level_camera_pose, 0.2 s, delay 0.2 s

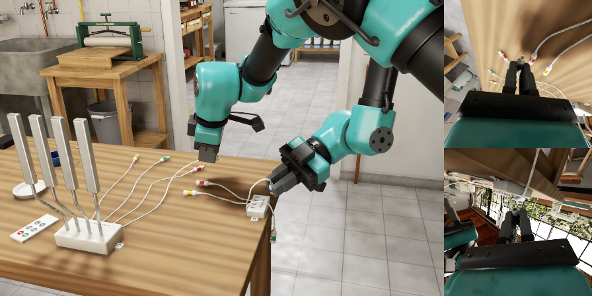R 89 402 701, -83 43 -36, 53 38 -76, 11. L -47 387 825, -14 94 30, -16 28 -95, 10. Camera 1300, -2 41 91, 100 4 0
R522600425417543464553538424011 L488597456486594530484528405010

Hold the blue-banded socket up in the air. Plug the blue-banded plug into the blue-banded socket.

R519598428419546464558560445000 L487595453501589546470544415000
